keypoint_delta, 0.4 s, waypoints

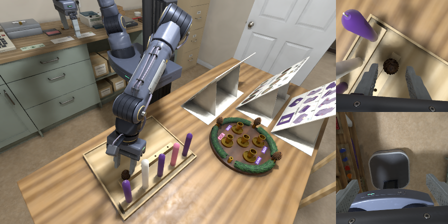R -417 307 817, 0 100 0, -72 0 70, 110. L -99 534 276, -10 96 -26, -94 0 35, 45. Base. Camera 643, 6 69 72, 100 -9 0

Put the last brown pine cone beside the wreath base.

R500500500500500500500500500 L500551500 B500500500
